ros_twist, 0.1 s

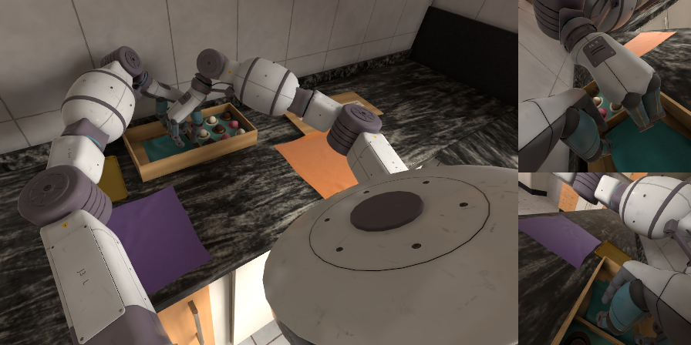R 856 -4 62, -1 0 -100, -8 100 0, 8, tips 21 38 153, 23 79 155, 8 54 93. L 954 7 63, 1 0 -100, -7 100 0, 9, tips 21 -37 153, 23 -79 155, 9 -54 93. Base. Camera 102 182 662, 61 -38 -70, -47 -88 7

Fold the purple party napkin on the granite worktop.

right_twist: {linear: {x: -0.002, y: 0.014, z: 0.051}, angular: {x: 0.00, y: 0.00, z: 0.00}}
right_gripper: {position: 0.011}
right_thumb: {thumb_x: -0.001, thumb_y: -0.036, thumb_z: -0.002}
right_index: {index_x: 0.000, index_y: 0.034, index_z: 0.000}
right_middle: {middle_x: 0.000, middle_y: 0.000, middle_z: 0.000}
left_twist: {linear: {x: -0.009, y: 0.021, z: 0.060}, angular: {x: 0.00, y: 0.00, z: 0.00}}
left_gripper: {position: 0.012}
left_thumb: {thumb_x: 0.000, thumb_y: 0.042, thumb_z: 0.000}
left_index: {index_x: 0.003, index_y: -0.035, index_z: 0.001}
left_middle: {middle_x: 0.000, middle_y: 0.000, middle_z: 0.000}
cmd_vel: {linear: {x: 0.000, y: 0.000}, angular: {z: 0.00}}
